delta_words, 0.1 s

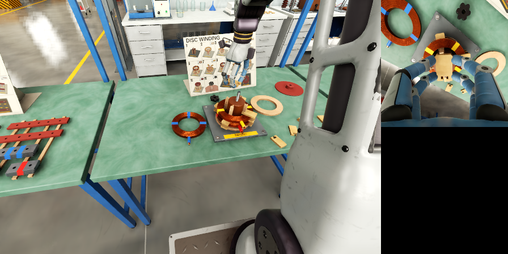R 174 327 575, 0 100 0, 69 0 73, 26, tips 19 -22 146, 18 20 146, -18 21 146, -18 -21 146. Base. Camera 1374, 0 72 69, 100 0 0

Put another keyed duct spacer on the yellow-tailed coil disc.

R left 25 down 36 away 8 ccw 7 close 15t500516494i500477490m500477490r500524490 B500500500
